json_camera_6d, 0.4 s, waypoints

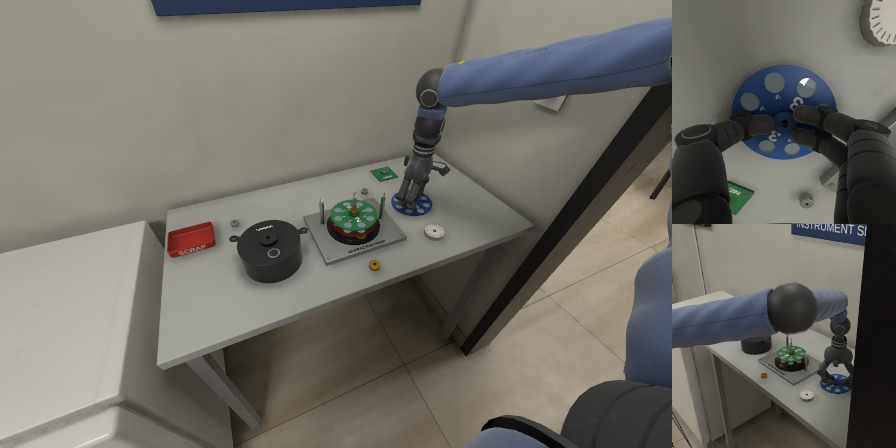R 254 -76 903, 1 74 67, -61 54 -58, 21, tips 0 -23 158, 15 20 160, -15 21 160. Base. Head -13 43. Camera 568, 0 -73 -68
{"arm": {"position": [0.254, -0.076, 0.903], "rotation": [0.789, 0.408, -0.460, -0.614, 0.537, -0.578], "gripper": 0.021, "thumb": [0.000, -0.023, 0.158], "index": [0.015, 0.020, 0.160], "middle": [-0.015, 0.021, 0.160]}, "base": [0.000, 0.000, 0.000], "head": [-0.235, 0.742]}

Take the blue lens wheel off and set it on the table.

{"arm": {"position": [0.254, -0.073, 0.904], "rotation": [0.789, 0.410, -0.458, -0.615, 0.538, -0.577], "gripper": 0.028, "thumb": [0.000, -0.028, 0.158], "index": [0.015, 0.024, 0.160], "middle": [-0.015, 0.025, 0.160]}, "base": [0.000, 0.000, 0.000], "head": [-0.235, 0.742]}
